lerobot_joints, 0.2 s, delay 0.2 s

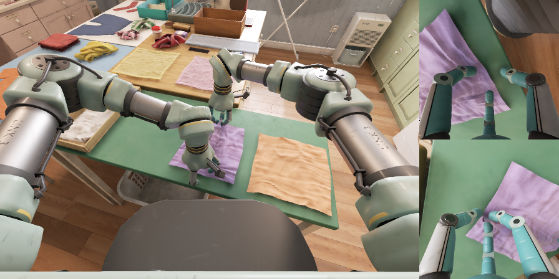R joints 85 8 -97 59 -120 97 39, 604 -43 32, 0 0 -100, -96 30 0, 12, tips 0 -24 147, 8 3 146, -9 3 146. L joints 91 17 -110 116 -124 85 -121, 386 33 16, 1 0 -100, -96 29 -1, 55, tips 0 32 147, 30 -17 147, -34 -19 147. Torso joints 325. Base. Head 0 52. Camera 102 1 553, 62 0 -79, 0 -100 0
{"right_j1.pos": 85.3, "right_j2.pos": 8.0, "right_j3.pos": -97.3, "right_j4.pos": 59.1, "right_j5.pos": -119.7, "right_j6.pos": 96.9, "right_j7.pos": 39.2, "right_grip.pos": 8, "right_thumb_x.pos": 0.0, "right_thumb_y.pos": -23.5, "right_thumb_z.pos": 147.1, "right_index_x.pos": 8.1, "right_index_y.pos": 3.3, "right_index_z.pos": 146.1, "right_middle_x.pos": -8.6, "right_middle_y.pos": 3.0, "right_middle_z.pos": 145.9, "left_j1.pos": 91.1, "left_j2.pos": 17.0, "left_j3.pos": -110.4, "left_j4.pos": 116.4, "left_j5.pos": -123.7, "left_j6.pos": 85.0, "left_j7.pos": -120.9, "left_grip.pos": 39, "left_thumb_x.pos": 0.0, "left_thumb_y.pos": 32.3, "left_thumb_z.pos": 146.9, "left_index_x.pos": 30.0, "left_index_y.pos": -17.4, "left_index_z.pos": 146.7, "left_middle_x.pos": -34.4, "left_middle_y.pos": -18.8, "left_middle_z.pos": 147.3, "t1.pos": 325.3, "forward.pos": 0.0, "left.pos": 0.0, "turn_left.pos": 0.0, "pan.pos": 0.0, "tilt.pos": 51.6}

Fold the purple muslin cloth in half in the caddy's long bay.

{"right_j1.pos": 85.3, "right_j2.pos": 8.0, "right_j3.pos": -97.3, "right_j4.pos": 59.0, "right_j5.pos": -119.6, "right_j6.pos": 96.9, "right_j7.pos": 39.2, "right_grip.pos": 0, "right_thumb_x.pos": 0.0, "right_thumb_y.pos": -23.7, "right_thumb_z.pos": 146.9, "right_index_x.pos": 4.2, "right_index_y.pos": 2.4, "right_index_z.pos": 143.9, "right_middle_x.pos": -3.3, "right_middle_y.pos": 1.7, "right_middle_z.pos": 143.7, "left_j1.pos": 90.8, "left_j2.pos": 16.9, "left_j3.pos": -110.4, "left_j4.pos": 115.4, "left_j5.pos": -123.0, "left_j6.pos": 84.5, "left_j7.pos": -121.8, "left_grip.pos": 30, "left_thumb_x.pos": 0.0, "left_thumb_y.pos": 22.7, "left_thumb_z.pos": 146.4, "left_index_x.pos": 21.0, "left_index_y.pos": -12.1, "left_index_z.pos": 146.2, "left_middle_x.pos": -31.7, "left_middle_y.pos": -18.3, "left_middle_z.pos": 146.2, "t1.pos": 325.2, "forward.pos": 0.0, "left.pos": 0.0, "turn_left.pos": 0.0, "pan.pos": 0.0, "tilt.pos": 51.6}
